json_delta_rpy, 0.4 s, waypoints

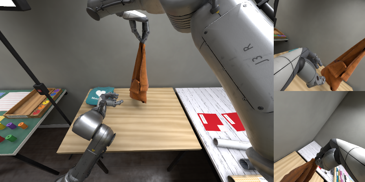R 712 -41 544, 5 -20 -98, 20 -96 21, 0, tips 19 50 133, 26 60 137, 7 54 134, -11 52 131. L 542 92 281, 58 -70 -42, -77 -64 0, 34, tips 14 -25 134, 25 -76 135, 7 -76 135, -12 -77 131. Base. Camera 140 -1 676, 76 -2 -65, -3 -100 0

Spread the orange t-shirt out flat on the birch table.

{"right": {"position": {"x": -0.1, "y": 0.3, "z": 0.0}, "thumb": {"thumb_x": 0.7, "thumb_y": 16.4, "thumb_z": -7.9}, "index": {"index_x": -3.6, "index_y": -16.7, "index_z": -6.9}, "middle": {"middle_x": -0.4, "middle_y": -3.8, "middle_z": -1.9}, "ring": {"ring_x": 0.0, "ring_y": -0.1, "ring_z": 0.0}}, "left": {"position": {"x": 0.4, "y": -1.9, "z": 0.1}, "thumb": {"thumb_x": -0.2, "thumb_y": 0.1, "thumb_z": 0.0}, "index": {"index_x": 0.0, "index_y": 0.1, "index_z": 0.0}, "middle": {"middle_x": 0.0, "middle_y": 0.1, "middle_z": 0.0}, "ring": {"ring_x": 0.0, "ring_y": 0.1, "ring_z": 0.0}}, "base": {"forward": -0.1, "left": -0.1, "turn_left": 0.0}}
